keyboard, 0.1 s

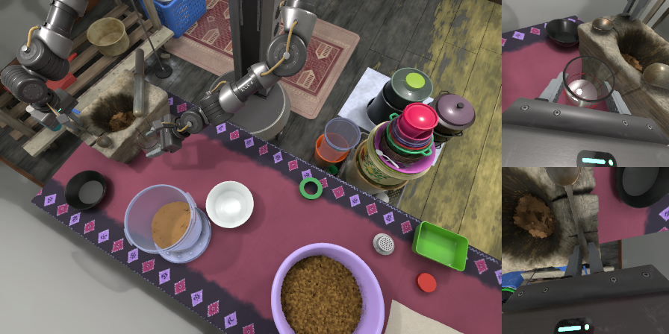R -574 761 431, 0 100 0, -49 0 -87, 13. L -337 798 379, -84 53 -14, -17 -1 99, 69. Base. Camera 1614, 0 94 35, 100 0 0

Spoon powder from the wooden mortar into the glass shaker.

R> x13 L> x10
